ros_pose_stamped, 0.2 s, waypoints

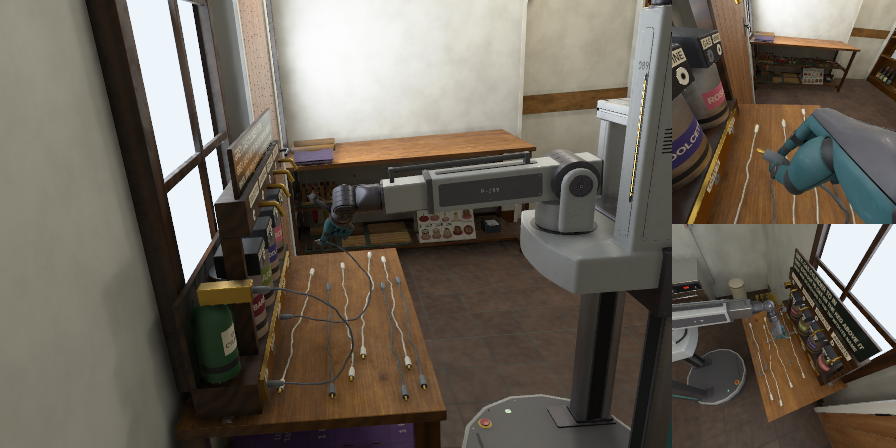R 689 -179 228, 50 -16 -85, -38 -92 -5, 0, tips 19 37 122, 16 62 122, 7 32 70, -8 29 64, -17 31 56. Base. Camera 620 1231 798, 2 -94 -34, -100 1 -8
pose: {position: {x: 0.6887, y: -0.1791, z: 0.2280}, orientation: {x: 0.942, y: -0.195, z: 0.271, w: 0.031}}
gripper: {position: 0.0000}
thumb: {thumb_x: 0.0188, thumb_y: 0.0372, thumb_z: 0.1217}
index: {index_x: 0.0161, index_y: 0.0621, index_z: 0.1222}
middle: {middle_x: 0.0070, middle_y: 0.0322, middle_z: 0.0697}
ring: {ring_x: -0.0076, ring_y: 0.0290, ring_z: 0.0644}
little: {little_x: -0.0167, little_y: 0.0309, little_z: 0.0565}
base: {forward: 0.0000, left: 0.0000, turn_left: 0.000}

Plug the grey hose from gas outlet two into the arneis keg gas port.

pose: {position: {x: 0.7040, y: -0.1401, z: 0.2512}, orientation: {x: 0.955, y: -0.122, z: 0.272, w: 0.004}}
gripper: {position: 0.0001}
thumb: {thumb_x: 0.0203, thumb_y: 0.0544, thumb_z: 0.1146}
index: {index_x: 0.0186, index_y: 0.0448, index_z: 0.1173}
middle: {middle_x: 0.0069, middle_y: 0.0319, middle_z: 0.0699}
ring: {ring_x: -0.0078, ring_y: 0.0294, ring_z: 0.0631}
little: {little_x: -0.0167, little_y: 0.0310, little_z: 0.0574}
base: {forward: 0.0002, left: 0.0001, turn_left: 0.000}
